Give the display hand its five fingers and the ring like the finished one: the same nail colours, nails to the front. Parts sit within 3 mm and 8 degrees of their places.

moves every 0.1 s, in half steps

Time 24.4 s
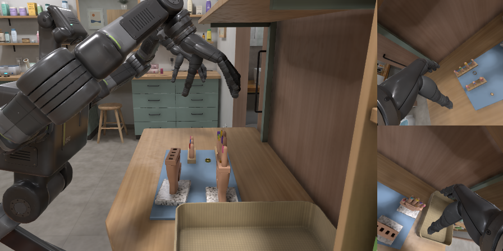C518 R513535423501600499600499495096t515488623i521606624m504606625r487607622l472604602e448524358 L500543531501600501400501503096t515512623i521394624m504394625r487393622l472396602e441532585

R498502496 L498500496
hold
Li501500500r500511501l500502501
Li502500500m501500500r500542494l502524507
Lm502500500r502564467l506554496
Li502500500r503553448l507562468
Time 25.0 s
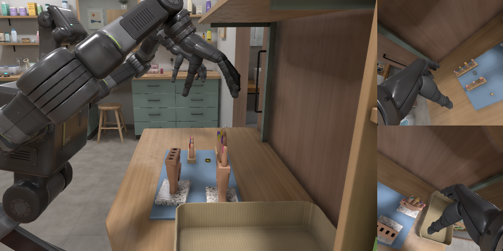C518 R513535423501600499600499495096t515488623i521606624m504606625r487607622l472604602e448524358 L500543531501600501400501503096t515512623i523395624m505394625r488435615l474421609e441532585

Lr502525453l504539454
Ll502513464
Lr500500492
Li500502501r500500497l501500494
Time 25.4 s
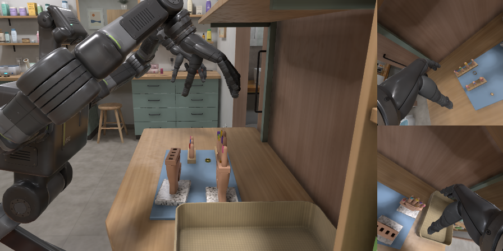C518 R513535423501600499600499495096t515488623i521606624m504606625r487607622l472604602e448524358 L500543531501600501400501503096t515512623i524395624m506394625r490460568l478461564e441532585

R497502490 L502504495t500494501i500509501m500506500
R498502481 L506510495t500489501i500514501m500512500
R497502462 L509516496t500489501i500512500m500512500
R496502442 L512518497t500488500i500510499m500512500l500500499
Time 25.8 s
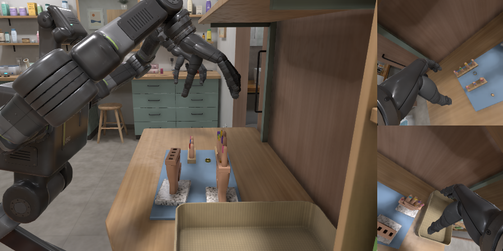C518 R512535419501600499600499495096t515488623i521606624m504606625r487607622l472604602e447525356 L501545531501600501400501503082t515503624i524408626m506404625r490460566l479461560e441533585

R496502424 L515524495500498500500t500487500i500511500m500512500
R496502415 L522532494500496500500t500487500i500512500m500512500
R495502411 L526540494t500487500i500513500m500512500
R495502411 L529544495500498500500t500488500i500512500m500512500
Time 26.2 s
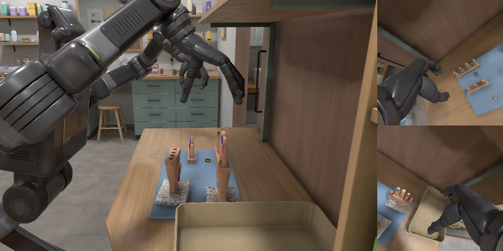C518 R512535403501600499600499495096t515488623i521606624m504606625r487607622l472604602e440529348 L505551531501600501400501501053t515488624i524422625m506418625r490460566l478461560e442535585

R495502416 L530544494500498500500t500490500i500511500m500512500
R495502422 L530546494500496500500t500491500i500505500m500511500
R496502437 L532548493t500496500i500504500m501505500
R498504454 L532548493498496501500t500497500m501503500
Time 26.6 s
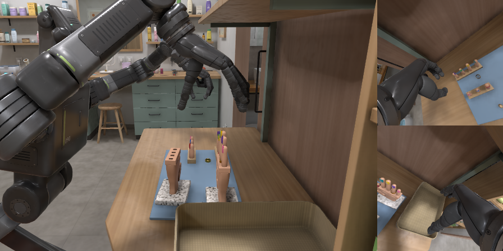C518 R511535388501600499600499495096t515488623i521606624m504606625r487607622l472604602e434533342 L512560530501600501400501499031t515477624i524431625m506431625r490460566l478461560e445539584

R498504474 L532548493t500499500i500501500
L532548493500498500500t500493498i499504499m500505498r500500499l500500499e486524516
L532550493500498500500t500498500i500501500m500501500l501500500
L532546493500496500500t500494499i500503499m499503499
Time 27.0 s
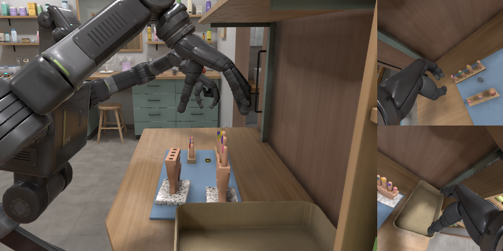C518 R511535385501600499600499495096t515488623i521606624m504606625r487607622l472604602e433533341 L519570530500600500400500498023t515473623i523434625m507435624r490460566l478461559e447542583

L530546494500496500500t501490498i500505499m499504499r500499498l501499498
L530546492t500501500i500498500m500498500r500500501l500500501
R498502496 L528546493500498500500t500504501r500500501l500500501
L526544494500498500500
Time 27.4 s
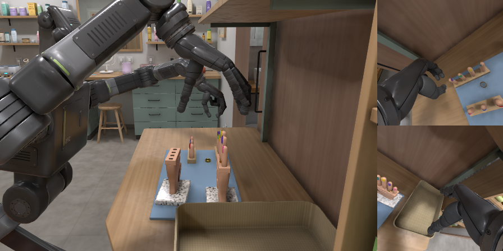C518 R511535385501600499600499495096t515488623i521606624m504606625r487607622l472604602e433533341 L525579529500600500400500495022t515471623i523434625m506434624r490460566l479461560e450546581

L522540496500498500500m500499501
L517536494500498500500
L513534494
L509530496
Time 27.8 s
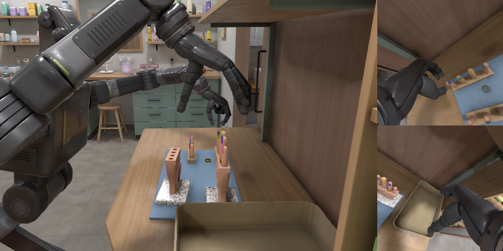C518 R511535385501600499600499495096t515488623i521606624m504606625r487607622l472604602e433533341 L529587529500600500400500494026t515474624i524432625m506433625r490460566l479461560e452549580

L505524497500498500500
L503516496
L500512496
L498510496e477502520
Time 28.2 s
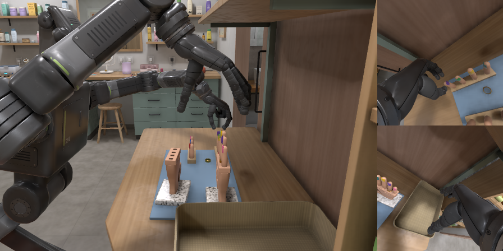C518 R511535385501600499600499495096t515488623i521606624m504606625r487607622l472604602e433533341 L531590529500600500400500493026t515474624i524432625m506433625r490460566l479461560e453550580

Le477502520
hold
hold
hold
hold
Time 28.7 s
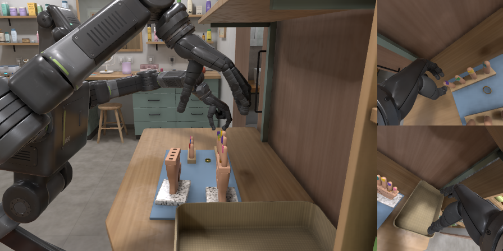C518 R511535385501600499600499495096t515488623i521606624m504606625r487607622l472604602e433533341 L531591529500600500400500493026t515474624i524432625m506433625r490460566l479461560e453549580

hold
hold
R498502496 L496502493
hold
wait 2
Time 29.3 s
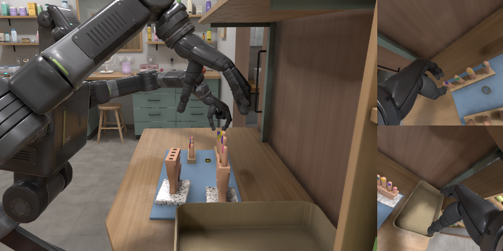C518 R511535385501600499600499495096t515488623i521606624m504606625r487607622l472604602e433533341 L530591528500600500400500493026t515474624i524432625m506433625r490460566l479461560e453550580

R498502496 L498506496
L498514496
L499524498
L499530498
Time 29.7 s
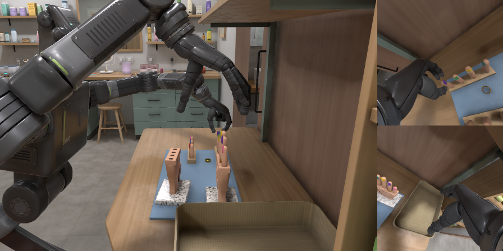C518 R511535385501600499600499495096t515488623i521606624m504606625r487607622l472604602e433533341 L530594528500600500400500493026t515474624i524432625m506433625r490460566l479461560e453551580

L497528499
L496520497
L498510496
hold
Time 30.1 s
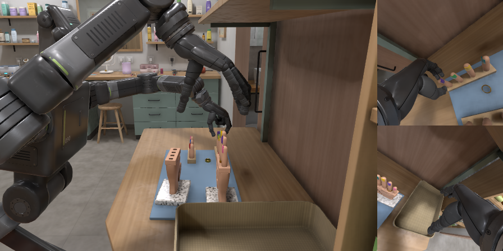C518 R511535385501600499600499495096t515488623i521606624m504606625r487607622l472604602e433533341 L530598529500600500400500493026t515474624i524432625m506433625r490460566l479461560e452552580

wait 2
Lt500495500i500504500m500505500
hold
Lt500495500m500505500
Lt500496500i500504500m500505500
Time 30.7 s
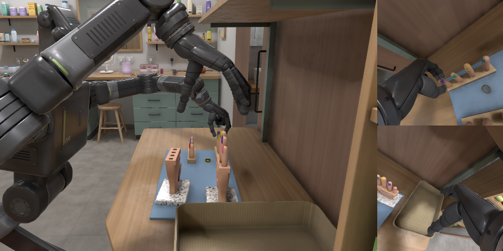C518 R511535385501600499600499495096t515488623i521606624m504606625r487607622l472604602e433533341 L530598528500600500400500493018t515469624i524436625m506437625r490460566l479461560e452552580

Lt500496500m500505500
Lt500496500i500504500m500505500
Lt500496500i500504500m500506500
Lt500501500i500504500m500501499
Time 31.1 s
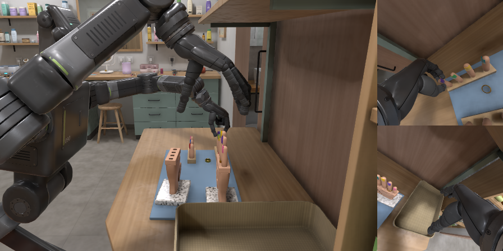C518 R511535385501600499600499495096t515488623i521606624m504606625r487607622l472604602e433533341 L530598528500600500400500493010t516466625i524440625m506442626r490460566l479461560e452552580

Li500504500m500500499
Li500505500
Lt500493498i500500499m500504499r500500499l500500499
Lt500490498i499500499m500505499r500500497l500500497
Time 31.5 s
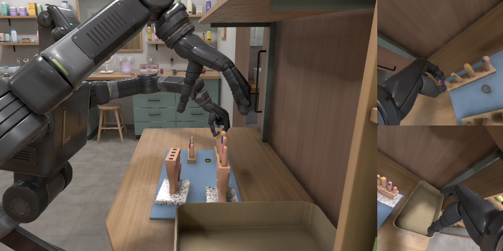C518 R511535385501600499600499495096t515488623i521606624m504606625r487607622l472604602e433533341 L530598528500600500400500493010t515468625i524443626m506443625r490460566l479461560e452552580

L498498496t500492498i499499499m500504499
L498490496t500494499i499501500r500500497
L498476496i500503499m500504498r500500497l501499498
L496462497500502500500t500494498m500505498l501499498
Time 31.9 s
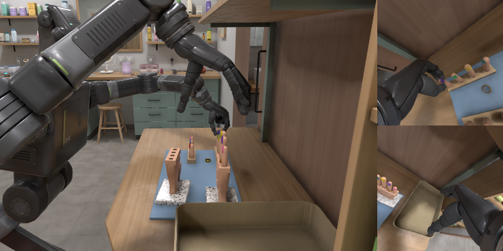C518 R511535385501600499600499495096t515488623i521606624m504606625r487607622l472604602e433533341 L530596529500600500400500493009t515466625i523441625m507443626r490460563l479461557e453552580

L489450492500506500500r500499497l501499498
L477442485500514500500t500493498l500500498
L460436473500526500500m499505498r500499498l500500498
L443436461500538500500r500499498l500499498
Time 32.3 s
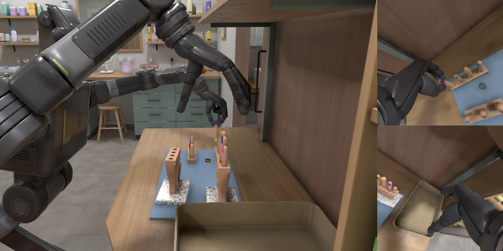C518 R511535385501600499600499495096t515488623i521606624m504606625r487607622l472604602e433533341 L526584526500600500400500503008t515466624i524442625m507443626r490459560l479460554e451548581

L436436447500546500500t501492498e461488530
L434438434500550500500e466484526
L440444422500550500500t501491498m500505498r500499498l500500499
L444450412501552502500i499504499
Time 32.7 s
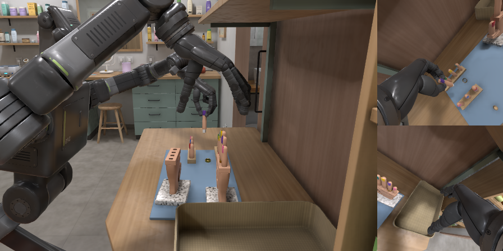C518 R511535385501600499600499495096t515488623i521606624m504606625r487607622l472604602e433534341 L513571514501600500407501536008t516465624i524442625m506444625r490458558l479459553e450543581

L450458406501552502500l500500499
L456464401498550501500r499499499l500499499
L461470397498550501500
L465476392498552501500t500493498i499503499e520496477
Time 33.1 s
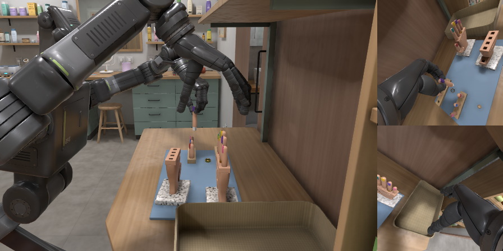C518 R511535385501600499600499495096t515488623i521606624m504606625r487607622l472604602e433534341 L504564495500600500425500567008t516465625i524442625m506444626r490457556l478458551e457539573

L469480391500552500500t500494498i499502499m500504498l501501500
L469486391500550500500r500500501l501501501
R498504496 L469492391500550500500
L470496388498550501500
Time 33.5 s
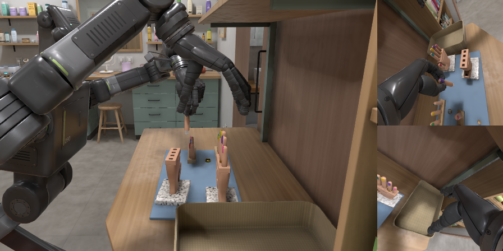C518 R511535385501600499600499495096t515488623i521606624m504606625r487607622l472604602e433533341 L498560473501600500454500589008t516465625i524441625m506444625r490457557l478459552e466537559

L468500389498550501500e528516453
L466506390500550500500e526518449
L465508401500548500500t499493498i500503499m499505498e520516455
L468512416500540500500t500492497
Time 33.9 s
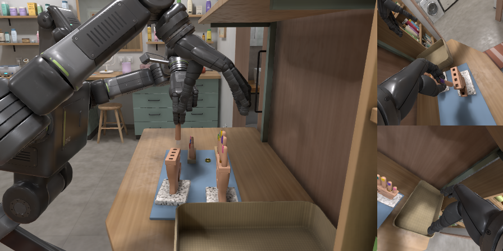C518 R511535385501600499600499495096t515488623i521606624m504606625r487607622l472604602e433533341 L491561451500600500488500599008t516465625i524442625m506444625r490457557l478459552e474538540

L474512437498530501500i499504499m500506497r500500499l500500499
L483514461498518501500
L493510481499510498500l500499499
hold
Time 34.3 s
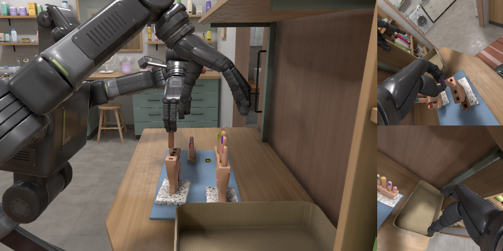C518 R511535385501600499600499495096t515488623i521606624m504606625r487607622l472604602e433533341 L488563443500600500503500600008t516465624i523442625m507444625r490458557l478459551e476540532

L497502495500500500500
hold
hold
hold
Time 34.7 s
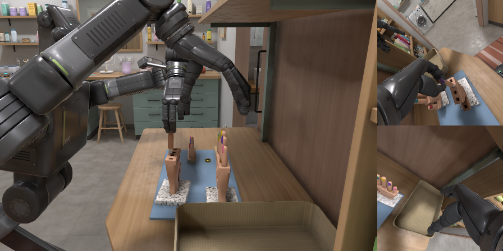C518 R511535385501600499600499495096t515488623i521606624m504606625r487607622l472604602e433533341 L488563442500600500503500600008t516465624i523442625m507444625r490457557l478458551e476540532

hold
L502500499
hold
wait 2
L498504496498500496500
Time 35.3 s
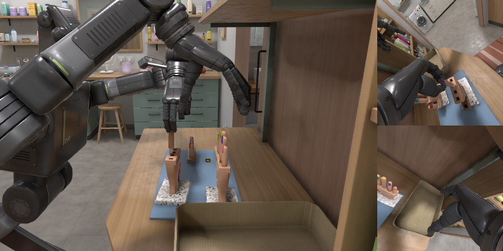C518 R511535385501600499600499495096t515488623i521606624m504606625r487607622l472604602e433533341 L488563442500600500503500600008t516465624i523442625m507444625r490457557l478458551e476540532

L497508499495502494500
L497508499494502492500
L499506498
L501506497
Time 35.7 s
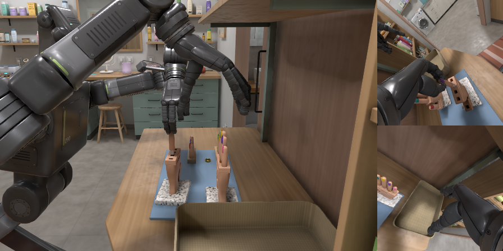C518 R511535385501600499600499495096t515488623i521606624m504606625r487607622l472604602e433533341 L488564443505600497504503600008t516465624i523442625m507444625r490457557l478458551e476541534

L500510496
L498512496
L498512496
L499512498t499492498i500503499m499506497r500499499
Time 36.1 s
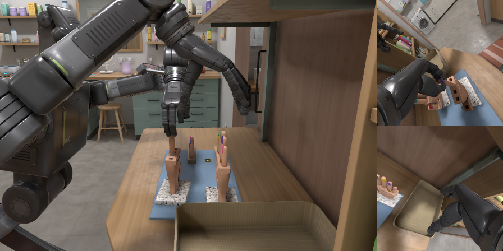C518 R511535385501600499600499495096t515488623i521606624m504606625r487607622l472604602e433533341 L488566443504600497504503600008t516465624i523442625m507444625r490457556l478458551e476542535

L498512496
L498512496
L500512496
L501510497
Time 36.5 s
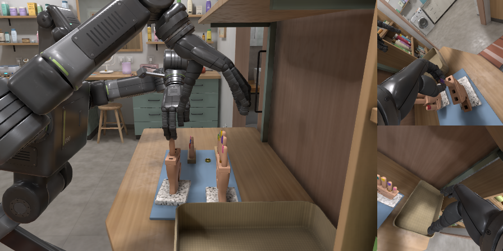C518 R511535385501600499600499495096t515488623i521606624m504606625r487607622l472604602e433533341 L488569442504600497504503600007t515465624i524442625m506444625r490457556l478458551e477544535

hold
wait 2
Lt500496499i500501500m500503499
Lt500501500i500501500m500501500
Li500499500m500499500
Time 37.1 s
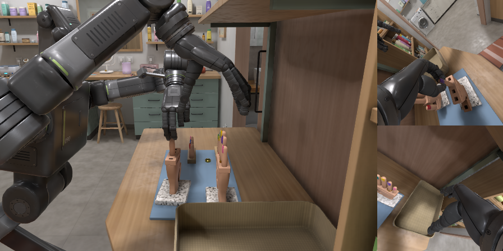C518 R511535385501600499600499495096t515488623i521606624m504606625r487607622l472604602e433533341 L488569443505600496504503600009t516467624i524442625m506444625r490457556l478458551e477544535

Lt500502500i500498500m500498500
L498504496t500502500i500497500m500497500
Lt500503500i500497500m500497500
Lt500508500i500491500m500489500r500502503l501502502
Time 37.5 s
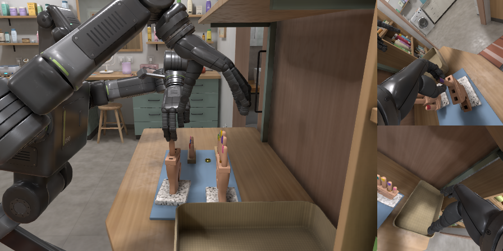C518 R511535385501600499600499495096t515488623i521606624m504606625r487607622l472604602e433533341 L488569443504600497504503600015t515469624i524439625m506441625r490457556l478458551e477544535

Lm500489500r500501503l500501503
Lr500502507l501502506
Lr500501504l500501504
Li499499500
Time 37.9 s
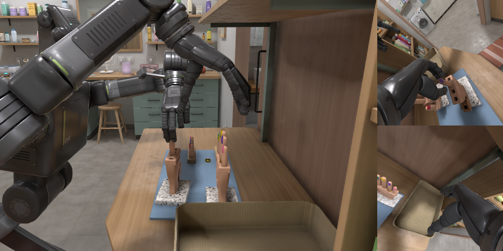C518 R511535385501600499600499495096t515488623i521606624m504606625r487607622l472604602e433533341 L488569443504600497504503600030t515476624i524431625m506431625r490459562l478460557e477544535

Lr500500502l500500502
L499496498
L499488498r500500502
L499474498500498500500r500500502l501500501
L498462501500496500500
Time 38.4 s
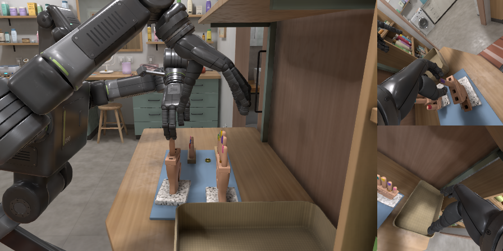C518 R511535385501600499600499495096t515488623i521606624m504606625r487607622l472604602e433533341 L488567443504600497504503600031t515476624i523431625m506431625r490459564l478460558e477543535

L499454512500486500500e483476553
L498454528499474503500r500501501l500501501e476474574
L501468548499460503500e468476594
L506492566499448503500
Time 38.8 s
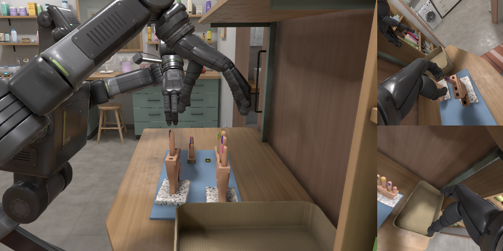C518 R511535385501600499600499495096t515488623i521606624m504606625r487607622l472604602e433533341 L488558449504600497487504599031t515476624i523431625m506430625r490460566l479461559e474536541

L510518575499440503500
L513538576500436504500
L514550573500436504500
L514556571500438504500
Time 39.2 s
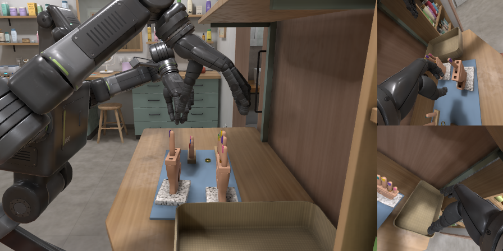C518 R511535385501600499600499495096t515488623i521606624m504606625r487607622l472604602e433533341 L491564465503600498446504584031t515476624i523431625m506430625r490460566l478461560e467535556

L516558570500438504500
L518560569502438504500e452526584
L520560568502436504500e454524574
L520560568501436502500e455528568
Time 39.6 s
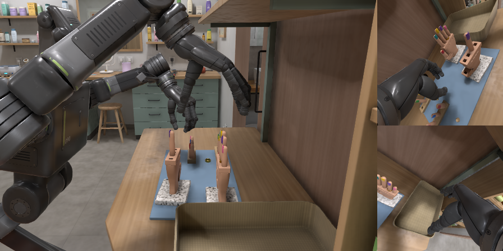C518 R511535385501600499600499495096t515488623i521606624m504606625r487607622l472604602e433533341 L494576480502600499415502552031t515476624i523431625m506430625r490460566l478461560e463538566

L520558568501436502500e457528563
L521556570502438504500
L523550569502438504500
L523544566501442502500
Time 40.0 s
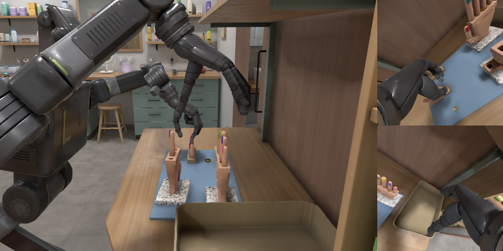C518 R511535385501600499600499495096t515488623i521606624m504606625r487607622l472604602e433533341 L499587495500600499401500510031t515476624i523431625m506430625r490460566l478461560e460541570

L520538555503454501500
L515532540503468501500
L508528521503482501500
L503522505500492500500
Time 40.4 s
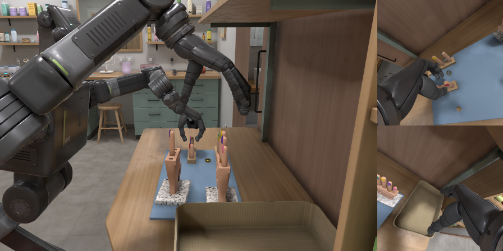C518 R511535385501600499600499495096t515488623i521606624m504606625r487607622l472604602e433533341 L502594504500600500401500485031t515476624i523431625m506430625r490460566l478461560e459545572

L499514498
hold
hold
hold
L500508496
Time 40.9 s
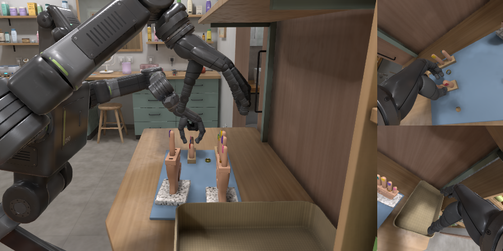C518 R511535385501600499600499495096t515488623i521606624m504606625r487607622l472604602e433533341 L502596505500600500401500484031t515476624i523431625m506430625r490460566l478461560e459546572

L500514496
L500524496
L500530496e472518534
L500528496e472516534
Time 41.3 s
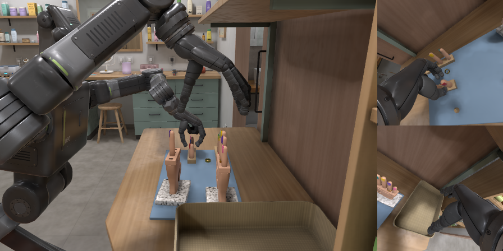C518 R511535385501600499600499495096t515488623i521606624m504606625r487607622l472604602e433533341 L502600505500600500401500484031t515476624i523431625m506430625r490460566l478461560e460548572

L501518497e470512535
L498510496
hold
hold
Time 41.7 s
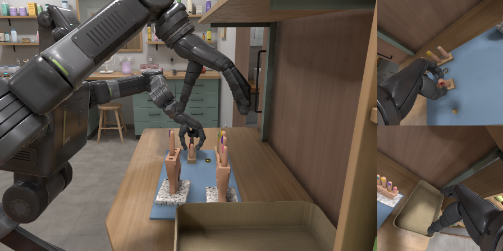C518 R511535385501600499600499495096t515488623i521606624m504606625r487607622l472604602e433533341 L502602505500600500401500484031t515476624i523431625m506430625r490460566l478461560e460548572

hold
Lt500495500i500504500m500505500
hold
Lt500495500i500504500m500505500
Lt500496500i500504500m500505500
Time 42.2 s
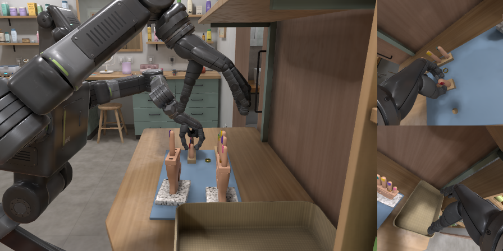C518 R511535385501600499600499495096t515488623i521606624m504606625r487607622l472604602e433533341 L502602505500600500401500484022t515471624i523435625m506435625r490460566l478461560e460548572

Lt500496500i500504500m500505500
Lt500496500i500504500m500505500
Lt500496500i500504500m500505500
Lt499500500i500504500m500501500
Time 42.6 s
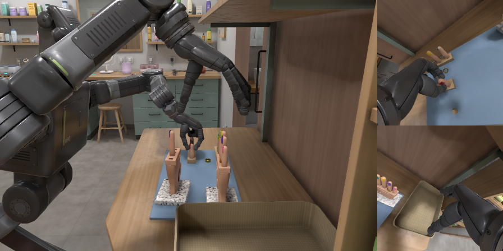C518 R511535385501600499600499495096t515488623i521606624m504606625r487607622l472604602e433533341 L502602504500600500401500484014t516468625i523439625m506440626r490460566l478461560e460548572

Lt500499500i500501500
Lt500494498i500501499m500502498r500500499
Lt501490497i500502499m500504498r500500497l501500497
Lt501492498i500502499
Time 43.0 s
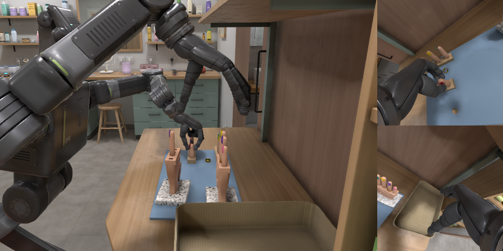C518 R511535385501600499600499495096t515488623i521606624m504606625r487607622l472604602e433533341 L503602505500600500401500484013t515467624i524439625m506440625r490460565l479461559e460548572

L499498498i499503499r500500497
L499490498r500500497l501499497
L500478496
L499466494r500499497
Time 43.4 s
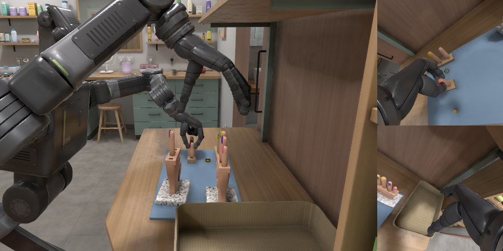C518 R511535385501600499600499495096t515488623i521606624m504606625r487607622l472604602e433533341 L503600505500600500401500484013t516467624i523439625m506441625r490460561l479461555e459547572

L496456487l500499498
L492450475500502500500r500499498
L486450453t500493498
L481454434502504499500r500499498l500499499e505474487
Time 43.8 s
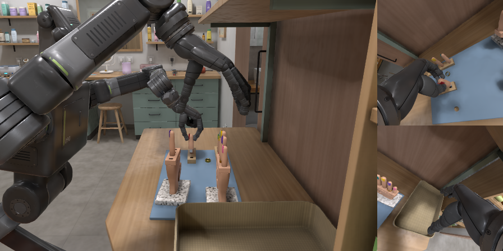C518 R511535385501600499600499495096t515488623i521606624m504606625r487607622l472604602e433533341 L501590500500600500401500485013t516467624i523439625m506441625r490459559l479460553e461543569

L476460414500506500500i500504499e513472472
L471468403501508502500e517474463
L470478401501508502500t501492498m500504499r499499499l500500499
L468484398500508500500i499504499
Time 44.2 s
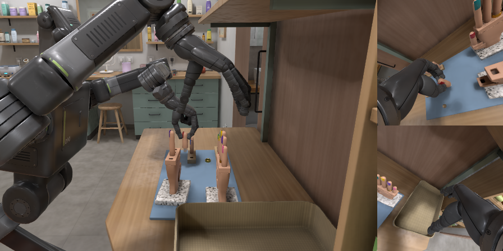C518 R511535385501600499600499495096t515488623i521606624m504606625r487607622l472604602e433534341 L496583482500600501400500490012t515467624i524440625m506441625r490458558l479459552e469535553

L471492405500508500500
L475498417500506500500r500499499
L482502440498504501500l500499499
L489504463497504499500
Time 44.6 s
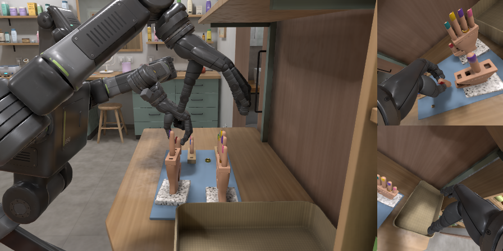C518 R511535385501600499600499495096t515488623i521606624m504606625r487607622l472604602e433533341 L491582466500600501400500494012t516467624i524439625m506441625r490457557l478459552e474534537

L494504483
hold
hold
hold
L500502496
